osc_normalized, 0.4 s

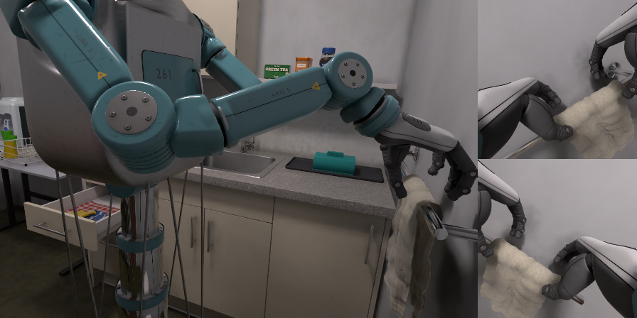R 620 -66 561, 23 25 -94, 97 0 24, 52, tips 15 14 124, 21 80 125, 4 80 125. L 621 57 562, 23 -25 -94, -97 -1 -24, 51, tips 15 -14 124, 21 -80 125, 4 -80 125. Base. Camera 503 -581 706, -35 90 -25, 93 37 5

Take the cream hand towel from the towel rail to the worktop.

[0.016, 0.001, -0.062, -0.003, 0.013, 0.000, -0.08, 0.000, 0.000, 0.000, 0.000, 0.000, 0.000, 0.000, 0.000, 0.000, 0.017, -0.003, -0.058, 0.000, 0.000, 0.000, -0.07, 0.000, 0.000, 0.000, 0.000, 0.000, 0.000, 0.000, 0.000, 0.000, 0.000, 0.000, 0.000]
